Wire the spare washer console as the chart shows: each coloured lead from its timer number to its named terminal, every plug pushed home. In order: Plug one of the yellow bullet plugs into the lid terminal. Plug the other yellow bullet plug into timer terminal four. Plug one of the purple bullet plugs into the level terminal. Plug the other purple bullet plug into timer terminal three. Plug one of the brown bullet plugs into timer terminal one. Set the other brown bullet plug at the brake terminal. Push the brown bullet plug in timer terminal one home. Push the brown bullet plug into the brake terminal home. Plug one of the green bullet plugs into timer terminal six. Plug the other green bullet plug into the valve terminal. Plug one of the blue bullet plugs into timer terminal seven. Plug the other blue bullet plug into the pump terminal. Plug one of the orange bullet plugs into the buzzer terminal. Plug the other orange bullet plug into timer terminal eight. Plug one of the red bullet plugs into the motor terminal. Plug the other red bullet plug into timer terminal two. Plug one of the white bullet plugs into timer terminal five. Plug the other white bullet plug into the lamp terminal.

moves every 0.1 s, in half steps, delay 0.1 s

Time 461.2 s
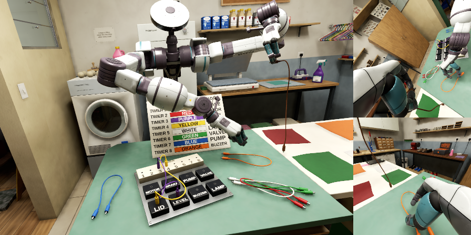C521 R566614458541586529557500418017t522532653i523584654m508555593e422525476 L605528472527596488540500592000t525457633i528431635m509444579e661504594

hold
hold
hold
hold
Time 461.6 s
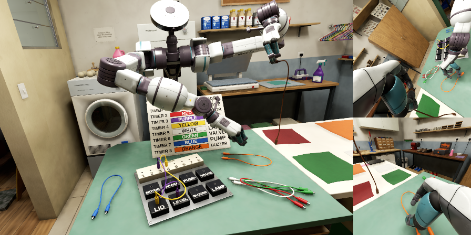C521 R566614458541586529557500418017t522532653i523584654m508555593e422525476 L605528472527596488540500592000t525457633i528431635m509444579e661504594

hold
hold
hold
hold
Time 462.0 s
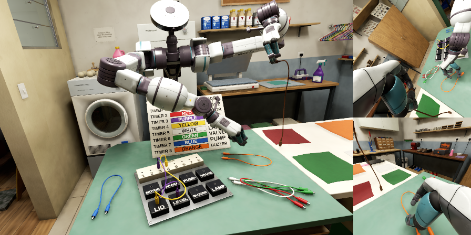C521 R566614458541586529557500418017t522532653i523584654m508555593e422525476 L605528472527596488540500592000t525457633i528431635m509444579e661504594

hold
hold
hold
hold
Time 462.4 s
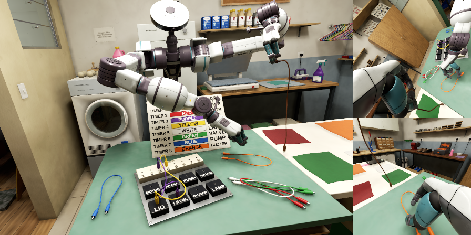C521 R566614458541586529557500418017t522532653i523584654m508555593e422525476 L605528472527596488540500592000t525457633i528431635m509444579e661504594

hold
hold
hold
hold
